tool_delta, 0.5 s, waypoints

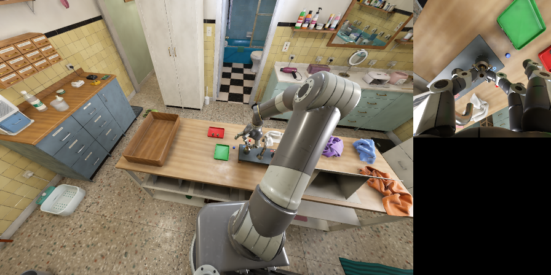R 289 761 566, 0 100 0, -57 0 82, 17, tips 0 -22 175, 30 95 177, 0 18 177, -30 94 176. Base. Camera 924, 0 77 63, 100 0 0

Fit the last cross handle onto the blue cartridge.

R500500515500500501485t500516494i500500499m500475489r500500500 B500500501
